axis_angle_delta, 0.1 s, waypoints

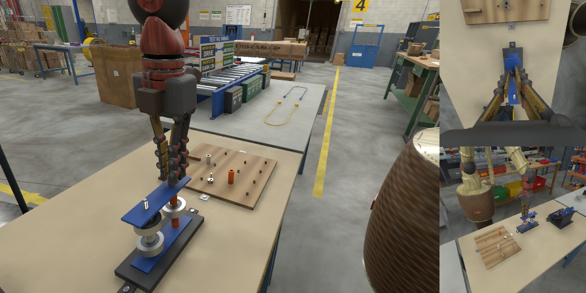R 477 407 149, 1 0 -100, -94 -34 -1, 13. Base. Camera 145 611 396, 63 -63 -45, -70 -72 3

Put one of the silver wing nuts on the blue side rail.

position: 0.1 0.0 -0.3; rotation: 0.02 -0.01 -1.00 16.3; gripper: 0.9
base: 0.0 0.0 0.0
